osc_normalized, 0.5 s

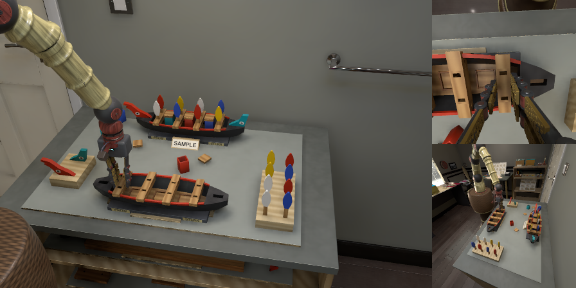R 448 -250 98, -1 1 -100, 2 100 1, 25. Base. Camera -464 -735 966, 79 14 -59, 17 -99 -1

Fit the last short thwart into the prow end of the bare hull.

[0.003, 0.002, 0.002, 0.000, 0.000, 0.000, 0.43, 0.000, 0.000, 0.000]
